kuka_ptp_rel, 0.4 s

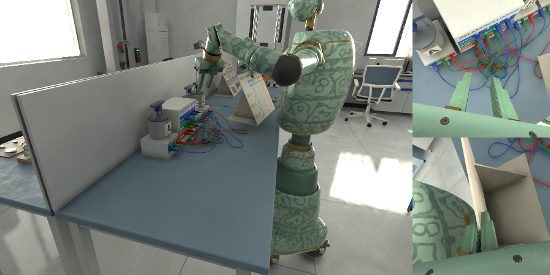R joints 61 32 -44 125 -114 113 159, 308 -43 289, -30 58 -76, 86 -17 -48, 3. L joints 70 80 -48 112 128 -100 22, 446 374 304, 32 -28 -90, -64 -77 1, 30. Torso joints 386. Base. Camera 131 1314 499, 28 -87 -40, -95 -31 1

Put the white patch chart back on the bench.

R: PTP_REL {A1 -5.07, A2 1.50, A3 -3.39, A4 -0.17, A5 -3.02, A6 -3.76, A7 -2.90}
R: GRIP(0.0)
L: PTP_REL {A1 -0.04, A2 0.05, A3 0.01, A4 -0.03, A5 0.01, A6 0.06, A7 -0.10}
